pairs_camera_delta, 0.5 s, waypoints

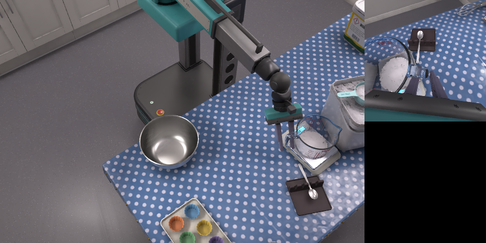R 407 95 1392, 21 88 43, -98 20 8, 31. Camera 1282, -4 -56 -82

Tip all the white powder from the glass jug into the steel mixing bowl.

position x=+0 y=+1 z=+1 rotation rx=+0.0 ry=+0.0 rz=-0.1 grip=-31
